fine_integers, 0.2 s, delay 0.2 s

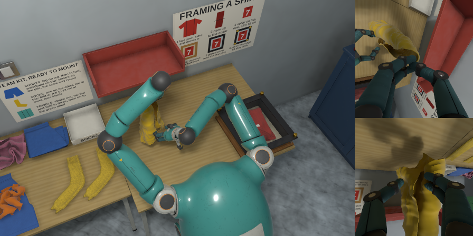R 427 101 209, 71 20 -67, -28 96 -1, 42, tips 0 -30 145, 12 29 146, -12 29 147. L 483 123 443, 54 1 -84, 83 17 54, 0, tips 0 -1 141, 12 -3 144, -12 -3 144. Base. Camera -378 395 1491, 53 -25 -81, -41 -91 1
42722,10114,20943,-3295,22920,1352,4153,0,-2987,14536,1151,2875,14647,-1152,2877,14679,48342,12273,44311,17128,20362,5116,0,0,-111,14093,1152,-337,14433,-1151,-278,14440,0,0,0

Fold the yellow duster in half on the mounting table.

44059,10415,19912,-3250,22933,1356,4185,0,-3004,14533,1152,2810,14639,-1152,2813,14671,48346,12238,44320,17125,20362,5116,0,0,-1511,13208,1151,976,13730,-1152,1084,13715,-3,3,0
